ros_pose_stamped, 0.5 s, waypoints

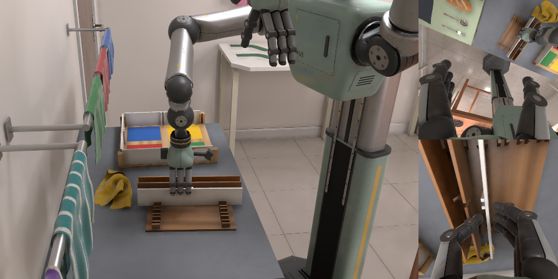R 533 -54 73, 0 0 -100, 40 92 1, 18, tips 0 -19 145, 23 17 146, 0 17 146, -23 17 147. L 444 197 551, 0 0 -100, 0 -100 0, 126, tips 0 76 145, 23 -74 147, 0 -74 147, -23 -74 147. Base. Camera 993 1001 800, -42 -79 -44, -89 45 3
right_pose: {position: {x: 0.5326, y: -0.0535, z: 0.0729}, orientation: {x: 0.202, y: 0.979, z: 0.003, w: 0.002}}
right_gripper: {position: 0.0183}
right_thumb: {thumb_x: 0.0000, thumb_y: -0.0190, thumb_z: 0.1450}
right_index: {index_x: 0.0230, index_y: 0.0170, index_z: 0.1464}
right_middle: {middle_x: 0.0000, middle_y: 0.0170, middle_z: 0.1464}
right_ring: {ring_x: -0.0230, ring_y: 0.0174, ring_z: 0.1469}
left_pose: {position: {x: 0.4443, y: 0.1971, z: 0.5513}, orientation: {x: 1.000, y: 0.000, z: -0.001, w: 0.000}}
left_gripper: {position: 0.1261}
left_thumb: {thumb_x: 0.0000, thumb_y: 0.0757, thumb_z: 0.1449}
left_index: {index_x: 0.0230, index_y: -0.0740, index_z: 0.1466}
left_middle: {middle_x: 0.0000, middle_y: -0.0740, middle_z: 0.1466}
left_ring: {ring_x: -0.0230, ring_y: -0.0740, ring_z: 0.1466}
base: {forward: 0.0000, left: 0.0000, turn_left: 0.000}

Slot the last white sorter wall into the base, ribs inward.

right_pose: {position: {x: 0.5326, y: -0.0534, z: 0.0612}, orientation: {x: 0.201, y: 0.980, z: 0.002, w: 0.002}}
right_gripper: {position: 0.0189}
right_thumb: {thumb_x: 0.0000, thumb_y: -0.0189, thumb_z: 0.1450}
right_index: {index_x: 0.0230, index_y: 0.0177, index_z: 0.1463}
right_middle: {middle_x: 0.0000, middle_y: 0.0171, middle_z: 0.1465}
right_ring: {ring_x: -0.0230, ring_y: 0.0173, ring_z: 0.1470}
left_pose: {position: {x: 0.4444, y: 0.1971, z: 0.5512}, orientation: {x: 1.000, y: 0.000, z: -0.001, w: 0.000}}
